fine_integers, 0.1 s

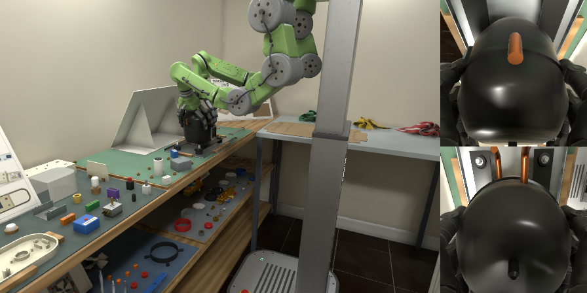R 459 -59 962, -1 0 -100, -100 1 1, 102, tips 21 -59 149, 18 59 148, -18 70 146, -18 -71 146. L 460 -1 952, 0 -46 -89, 100 -1 0, 102, tips 21 58 149, 18 -60 149, -18 -69 147, -18 69 147. Base. Camera -177 1156 1248, 39 -87 -29, -91 -41 2
45892,-5877,96215,22074,-22295,-63,10234,2061,-5904,14879,1842,5930,14829,-1842,7009,14636,-1842,-7062,14622,45992,-67,95198,19677,19418,-4789,10158,2130,5798,14856,1842,-5960,14859,-1842,-6945,14747,-1842,6891,14672,0,0,0

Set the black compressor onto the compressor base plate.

45775,-4772,96569,22147,-22430,-174,8765,1799,-2638,14835,1842,427,14125,-1842,2062,14880,-1842,-1792,14825,45866,-1024,96466,19533,19195,-4985,8696,1895,2457,14686,1842,-533,14189,-1842,-1438,14857,-1842,745,14393,-34,16,-7
